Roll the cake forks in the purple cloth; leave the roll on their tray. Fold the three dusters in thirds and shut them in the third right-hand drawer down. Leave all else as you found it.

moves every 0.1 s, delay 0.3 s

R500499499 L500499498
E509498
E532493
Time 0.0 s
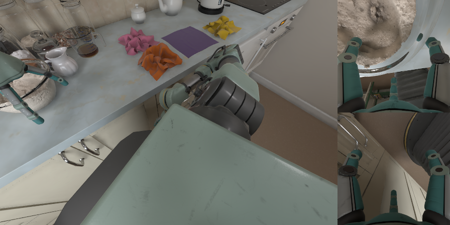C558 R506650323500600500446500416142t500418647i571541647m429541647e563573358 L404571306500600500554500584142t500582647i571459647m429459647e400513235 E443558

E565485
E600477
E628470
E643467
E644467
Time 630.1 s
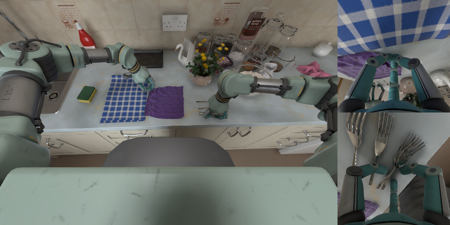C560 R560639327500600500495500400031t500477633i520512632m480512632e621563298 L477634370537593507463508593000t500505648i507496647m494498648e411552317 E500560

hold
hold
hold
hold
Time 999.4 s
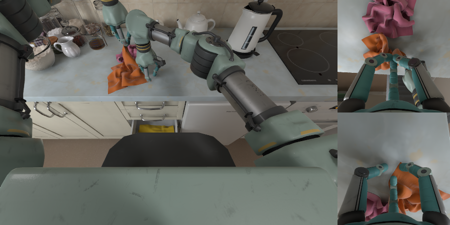C560 R479611369503600502411503455029t500477647i519511646m480511646e532551323 L454579388506600507577491563000t500505647i508495646m494496646e422522319 E500560

R502502498i502501501
hold
Rm499503501
Ri502501502
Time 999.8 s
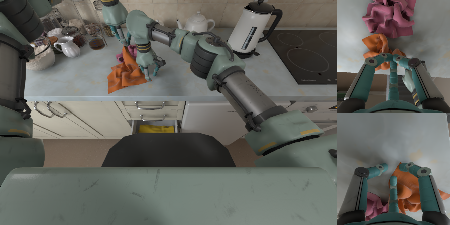C560 R479611369503600502411503455029t500477647i519511646m480512646e532552323 L454579389506600507577491563000t500505647i508495646m494496646e423523319 E500560

Ri502502502m498503501
hold
Rt500504500i498499501m502499501
Rt500505500i497498501m503498501
Rt500505500i496498500m504498500
R502502499t500505500i496498500m504498500
Rt500505500i496498500m504498500
Rt500505500
Rt500505500i497498501m503498501
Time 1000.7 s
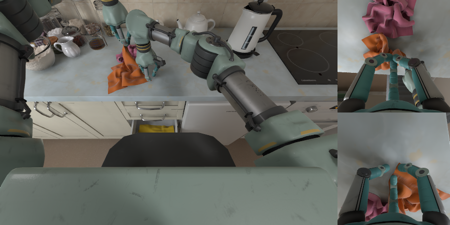C560 R479611369503600502411503455019t500483647i515509646m484509646e532551323 L454579389506600507577491563000t500505647i508495646m494496646e423523319 E500560

Rt500505500i497498501m503498501
Rt500505500i497498501m503498501
Rt500505500i496498500m504498500
Rt500505500i496498500m504498500
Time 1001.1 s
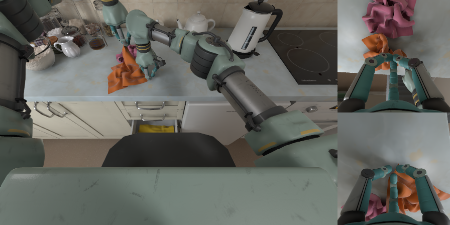C560 R479611369503600502411503455010t500488647i512507646m488507646e532551323 L454579389506600507577491563000t500505647i508495646m494496646e423523319 E500560

Rt500506499m504498500
Rt500507499i500501500m504498500
Rt500503498i498499499m502499499
R502502498t500516490i482490488m518490488
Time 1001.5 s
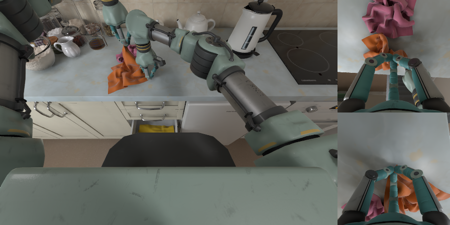C560 R479611369503600502411503455002t500493648i508505647m491505647e532551323 L454579389506600507577491563000t500505647i508495646m494496646e423523319 E500560

Rt500527481i468481474m531482473
Rt500535473i461478461m539478460
hold
R502502498499500500500t500533473i464478462m538479461
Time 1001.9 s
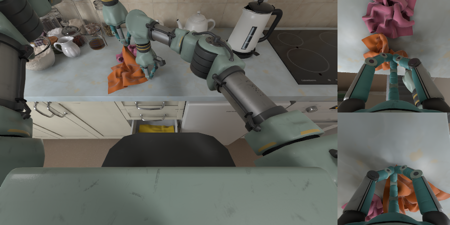C560 R479611369503600502411504455000t500495647i507504646m492504646e532551323 L454579389506600507577491563000t500505647i508495646m494496646e423523319 E500560

Ri466477463
Rt500531474
Ri468476464
R502502498
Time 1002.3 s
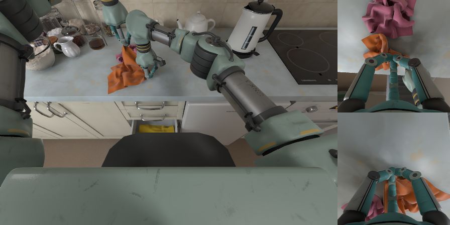C560 R479611369503600501411503455000t500497646i502507644m491499646e532552322 L454579389506600507577491563000t500505647i508495646m494496646e422522319 E500560

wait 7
R503497498 L501498498
R503491497499500502500 L501497498
R504486497 L502496498
R505482497499499503500 L502495498500499500500
R508479497499494502500 L504493497500497500500
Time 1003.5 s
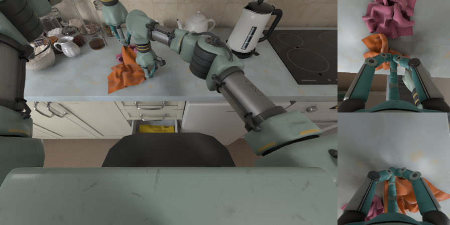C560 R479611369503600501411503455000t500497646i502507644m491499646e532551323 L454579389506600507577491563000t500505647i508495646m494496646e423522319 E500560

R513475497500489501500 L504491496500495499500
R516473498500485500500 L505489496500493499500
R517472497500483500500i469476465 L505489495499493499500
R517473498500483500500 L505490495499492500500
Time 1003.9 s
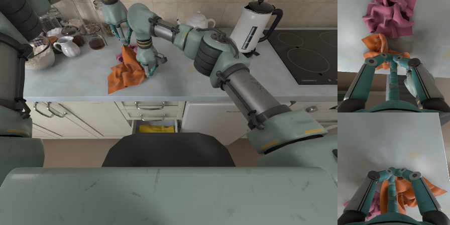C560 R481605368500600500412500452000t500497646i501507644m491499646e537548324 L455578388506600507576491565000t500505647i508495646m494496646e423521319 E500560

R516473498500483500500 L505491495499493500500
R512481498500488500500 L504493496500495500500
hold
hold
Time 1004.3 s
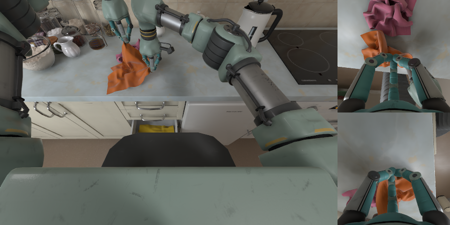C560 R487595368500600500425500434000t500497646i501507644m491499646e543544325 L456574387506600507569491572000t500505647i508495646m494497646e423520319 E500560

hold
hold
hold
R509486498501496500500 L505490496500496500500
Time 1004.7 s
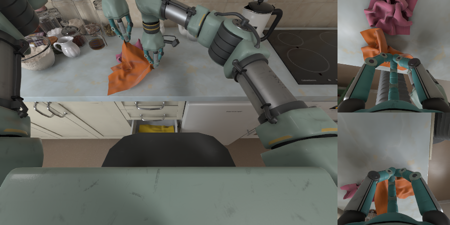C560 R488593368500600500429500430000t500497646i501507644m491499646e544543325 L457573387506600507568491573000t500505647i508495646m494497646e423519318 E500560

R517474498501492500500 L509482494501493500500
R524464498502489500500 L513475492501490500500
R526463498502489500500 L514474491501490500500
R525463498502488500500 L514474491500489500500
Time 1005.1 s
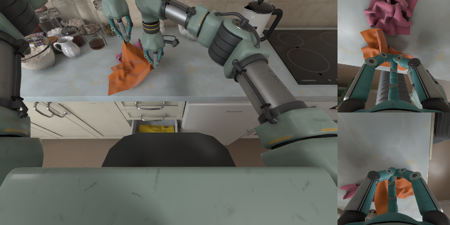C560 R490590368500600501432501427000t500497646i501507644m491499646e547541325 L458571386506600507565491576000t500505647i508495646m494497646e424518318 E500560

R524463499502488499500 L514474491500489500500
R523464499502488499500 L513474492501489500500
R523463499502488499500 L513474492501490500500
R524463498502488500500 L513474491501490500500
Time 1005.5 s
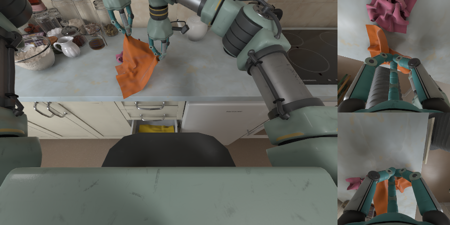C560 R497579368500600503441503419000t500497646i501507644m491499646e554534326 L461564385505600508556490582000t500505647i508495646m494497646e426512317 E500560

R525463498502488500500 L514475491500490500500
R527464500503488499500 L517476491501489500500
R529466502503488499500 L519478492501488500500
R530467504503488498500 L521479492501488500500
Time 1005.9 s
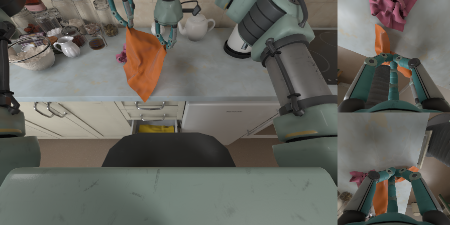C560 R505566368500600506454505412000t500498646i501507644m491499646e561526325 L466555382504599510545489589000t500505647i508495646m494497646e429507315 E500560

R531468504502488498500 L522479492501488499500
R531468504503488498500e513482494 L522479491501488499500
R530467504503488499500e513480493 L522479491501488500500
R530467504503488499500e513481492 L521479491501488500500
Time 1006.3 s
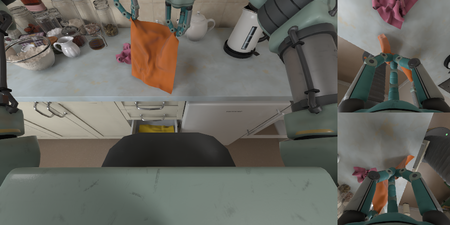C560 R515555370501600509467509406000t500498646i500507644m491498646e567520323 L472548380502599511532488594000t500505647i508495646m494497646e434503315 E500560

R530468504503488499500e511480492 L521480491502488500500
R527476505502490498500 L520485493502489499500
R523484506502491498500 L519491495502491499500
R520490506502492498500 L517495497501492499500
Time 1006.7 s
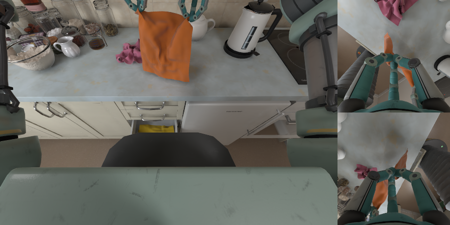C560 R526543372500599513483513402000t500498646i500507644m491498646e573513320 L480540378501599513516487598000t500505647i507495646m494497646e440499313 E500560

R519492507502492499500e506498498 L516496498502493499500
R519492507502493499500 L516496498502493499500
R518492506502493499500 L516496497502493499500
R513494503502495499500 L511497496
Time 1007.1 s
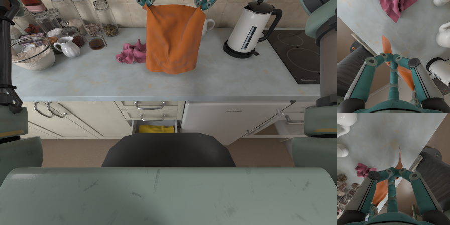C560 R534538375501599515494515401000t500498646i500507644m491498646e576510318 L487537377500599515506485599000t500505647i507495646m494497646e445497313 E500560

L505498497501497499500
hold
hold
hold
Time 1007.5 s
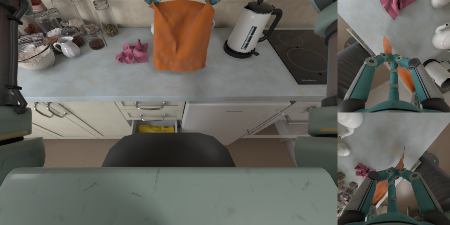C560 R539537377501599517500517401000t500498646i500507644m491498646e578510317 L491537377500599517499483599000t500505647i507495646m494497646e448497313 E500560

hold
hold
R499498498 L499499498
R498498498 L498499498
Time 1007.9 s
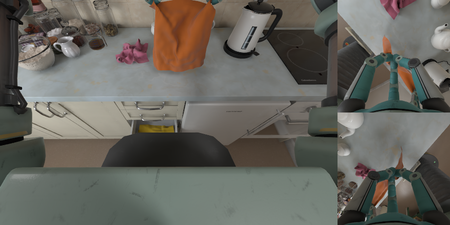C560 R539537377501599517500517401000t500498646i500507644m491498646e578510317 L491537377501598517499483598000t500505647i507495646m494497646e448497313 E500560

hold
hold
hold
hold
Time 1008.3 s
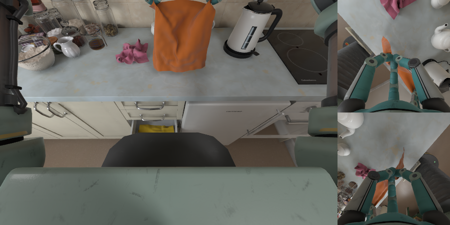C560 R539537377501599517500517401000t500498646i500507644m491498646e578510317 L491537377501598517499483598000t500505647i507495646m494497646e447497313 E500560

hold
hold
hold
hold
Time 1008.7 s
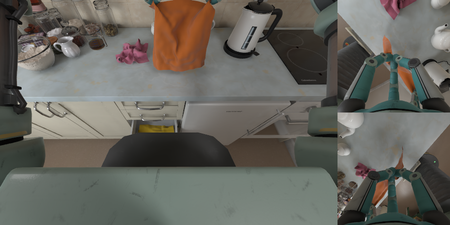C560 R539537377501599517500517401000t500498646i500507644m491498646e578510317 L491537377501598517499483598000t500505647i507495646m494497646e447497313 E500560

hold
hold
hold
hold
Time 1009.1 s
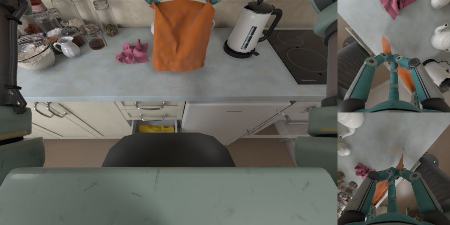C560 R539537377501599517500517401000t500498646i500507644m491498646e578510317 L491537377501598517499483598000t500505647i507495646m494497646e447497313 E500560

hold
hold
hold
hold
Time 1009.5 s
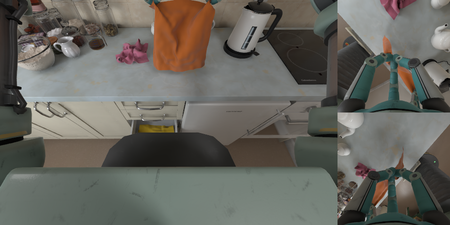C560 R539537377501599517500517401000t500498646i500507644m491498646e578510317 L491537377501598517499483598000t500505647i507495646m494497646e447497313 E500560

hold
hold
hold
hold
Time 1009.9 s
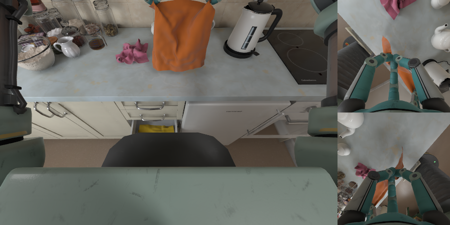C560 R539537377501599517500517401000t500498646i500507644m491498646e578510317 L491537377501598517499483598000t500505647i507495646m494497646e447497313 E500560

hold
hold
hold
R500500502501500500500 L499501502501500500500
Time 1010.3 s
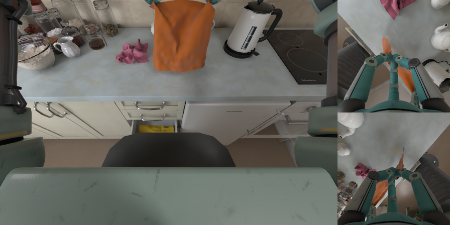C560 R539537377501599517500517401000t500498646i500507644m491498646e578510317 L491537377501598517499483598000t500505647i507495646m494497646e447497313 E500560

R501502508502500500500 L498503508502500500500
R503506515503500500500 L497506515503501500500
R504509520504500500500 L497510519504501500500
R504515516504500500500 L497516515504501500500
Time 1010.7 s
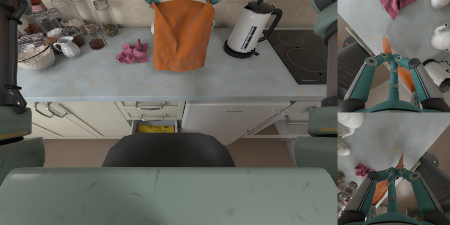C560 R539537378501598518500518402000t500498646i500507644m491498646e577510318 L491537378501598518499482598000t500505647i507495646m494497646e448498313 E500560

R502520508 L497521507
R501523496501500499500 L497523495
R501522487499500500500 L498523486498499500500
R501521480497500500500 L499521479497500500500
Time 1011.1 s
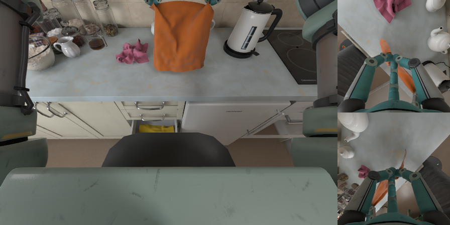C560 R540541384500598521500521402000t500498646i500507644m491498645e577516320 L490541384501598522500478598000t500505647i507495646m494497646e448501315 E500560

R500520477 L499521477496500500500e484514505
R500520477497500500500 L499520477
R500520477497500500500 L499520477497500500500
R499520477496500500500 L499520477497500500500
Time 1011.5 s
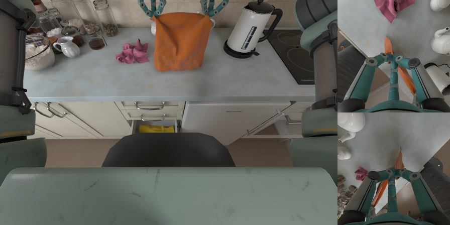C560 R541549380501598520501520402000t500498646i500507644m491498645e583521320 L490549380501598520500480598000t500505647i507495646m494497646e441504317 E500560

R499520477 L500519477497500500500
R500519477497500500500 L500519477497500500500
R500519476497500500500 L500520477497500500500
R500519476496500500500 L499520476497500500500
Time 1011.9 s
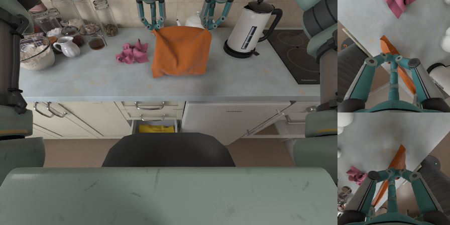C560 R540557373501599517501517401000t500498646i500507644m491498645e589524318 L489557372501599517500483599000t500505647i507495646m494497646e434508317 E500560

R499519477 L500520476497500500500
R500519477497500500500m540484462 L499519477496500500500
R499519477497500501500 L500519477496500500500
R500519477496500501500 L499519477496500500500
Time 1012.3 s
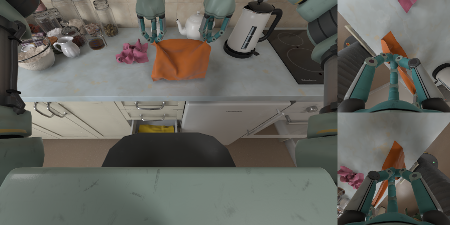C560 R541564365501599513501513401000t500498646i500507644m491498646e594527317 L489564365500599514500486599000t500505647i507495646m494497646e430512318 E500560

R500519477 L500520476497500500500
R500519477497500500500 L500520477497500500500
R500519477497500500500 L499519477497500500500
R499519476496500500500 L499519477497500500500
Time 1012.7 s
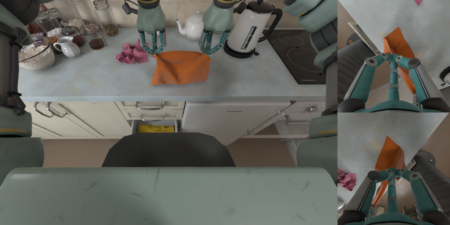C560 R541571357500600510500510400000t500498646i500507644m491498646e599531316 L490571357500600509499491600000t500505647i507495646m494497646e427516319 E500560

R500519476496500500500 L499518476497500500500
R500518476497500500500 L500518476497500500500
R500517475497500500500 L500517475497500500500
R499516475496500500500 L500516475496500500500
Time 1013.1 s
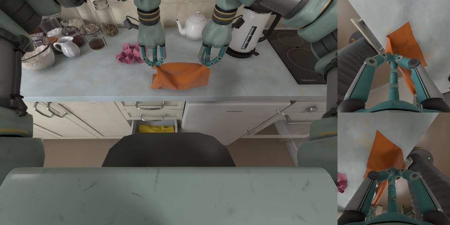C560 R541578350500600506500506400000t500498646i500507644m491498646e602534314 L490578349500600506500494600000t500505647i507495646m494497646e424520319 E500560

R499516474496500500500e505513498 L499516474496500500500
R499516475496500500500e505514498 L499516474496500500500
R500516474496499500500e504514498 L499517474496500500500
R500515474496500500500 L500516474496500500500
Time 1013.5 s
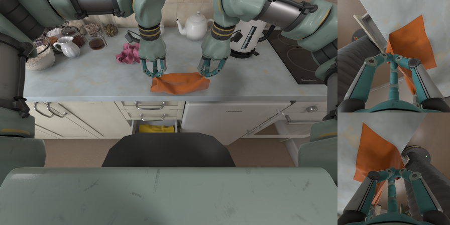C560 R541585340500600501500501400000t500498646i500507644m491498646e605538313 L490585340500600501500499600000t500505647i507495646m494497646e422524320 E500560

R500515473496500500500 L500515474496500500500
R500513473497500500500 L500513473496500500500
R500511473497500500500 L499510473497500500500
R499508476497500500500 L499508476497500500500
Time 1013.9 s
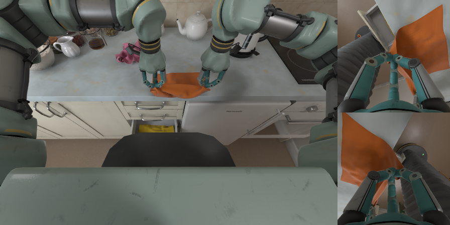C560 R541591331500600497500497400000t500498646i500507644m491498646e607541312 L490591331500600497499503600000t500505647i507495646m494497646e421529320 E500560

R499505481 L499505481
R499502488 L500503488
hold
hold
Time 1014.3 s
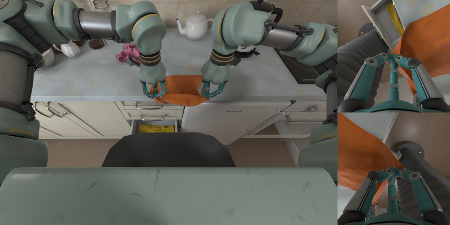C560 R541594324500600494501494400000t500498646i500507644m491498646e609543311 L490594323500600494499506600000t500505647i507495646m494497646e420532321 E500560

hold
hold
hold
R499499500 L499499500
hold
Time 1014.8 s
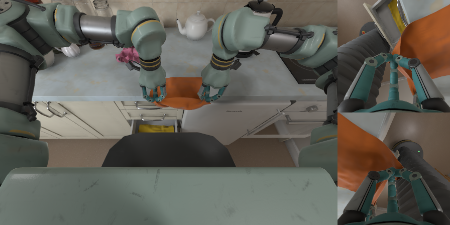C560 R541595322500600493501493400000t500498646i500507644m491498646e609543311 L490595321500600493499507600000t500505647i507495646m494497646e420532321 E500560

hold
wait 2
R500489508501500500500 L500488508501500500500
R500478517502500501500 L500478516502500500500
R499470524503500501500 L500469524503500500500
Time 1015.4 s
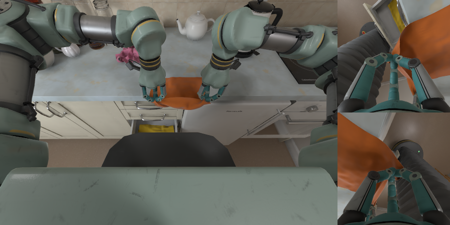C560 R541595322500600493501493400000t500498646i500507644m491498646e609543311 L490595322500600493499507600000t500505647i507495646m494497646e420532321 E500560

R499468525 L499468525503500500500
R499469525503500500500 L499468525503500500500
R499467525503500500500 L499468525503500500500
R499465527504500499500 L500465527504500500500
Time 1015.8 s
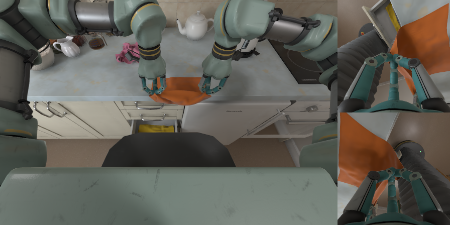C560 R541587329499600496501496400000t500498646i500507644m491498646e608538312 L490587329500600496499504600000t500505647i507495646m494497646e421526320 E500560

R500461529505500499500 L500461529505500500500
R500459531506500499500 L500459531506500500500
R500458531506500500500e486482505 L499458531506500500500
R500458531506500500500 L499458532507500500500
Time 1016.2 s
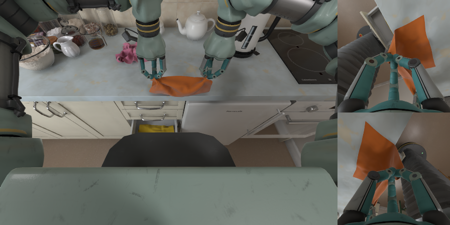C560 R541574341500600500501500400000t500498646i500507644m491498646e604529312 L490573340500600501499499600000t500505647i507495646m494497646e423518318 E500560

R499459531506500500500 L499459532507500500500
R499461531506500500500 L499462531506500500500
R499463530506500499500 L499463530505500500500
R500464530506500499500 L499464529505500499500
